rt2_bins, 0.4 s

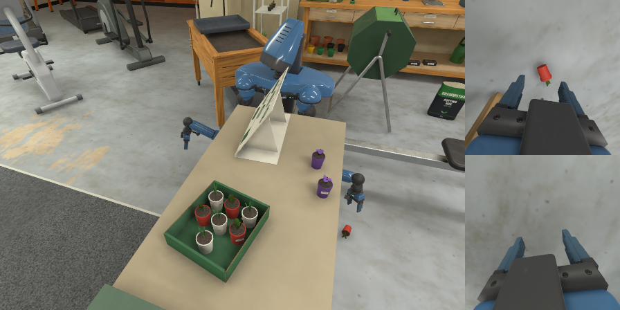R 267 -654 266, 8 -19 -98, -83 -55 4, 78. L 267 651 206, 6 17 -98, 63 76 17, 70. Base. Camera 1554 473 1573, -67 -36 -65, -46 89 -3

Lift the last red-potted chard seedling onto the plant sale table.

0 128 128 128 128 128 128 43 160 121 80 120 119 185 65 128 128 128
